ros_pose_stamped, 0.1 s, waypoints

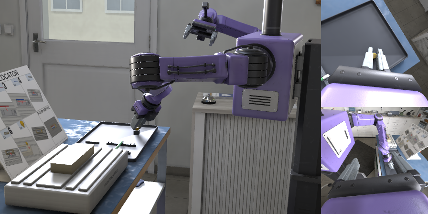R 356 -205 1220, -9 94 -32, 96 17 22, 94. L 522 14 900, 54 -30 -79, -48 -88 0, 14. Camera -156 1518 1364, 35 -91 -23, -93 -37 2
right_pose: {position: {x: 0.3564, y: -0.2048, z: 1.2198}, orientation: {x: -0.472, y: -0.662, z: -0.440, w: 0.382}}
right_gripper: {position: 0.0940}
left_pose: {position: {x: 0.5224, y: 0.0138, z: 0.8999}, orientation: {x: 0.915, y: -0.235, z: 0.317, w: 0.080}}
left_gripper: {position: 0.0144}

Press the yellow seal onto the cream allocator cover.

right_pose: {position: {x: 0.3568, y: -0.2054, z: 1.2194}, orientation: {x: -0.472, y: -0.662, z: -0.440, w: 0.382}}
left_pose: {position: {x: 0.5216, y: 0.0157, z: 0.9059}, orientation: {x: 0.918, y: -0.229, z: 0.316, w: 0.077}}
left_gripper: {position: 0.0000}
